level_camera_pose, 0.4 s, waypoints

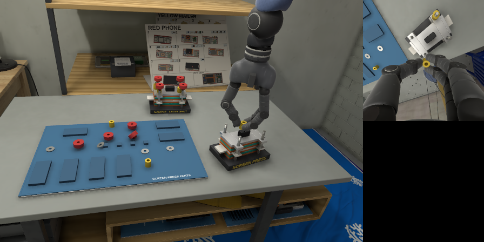R 193 364 615, 0 100 0, 96 0 -27, 3, tips 0 -12 176, 15 14 178, -15 13 177. Base. Camera 522, 4 52 85, 100 -7 0
R548591404500600500596500473003t500500500i500500500m500500500 B500500500

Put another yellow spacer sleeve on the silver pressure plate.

R548597404500600500596500473000t500505498i500495498m500497499
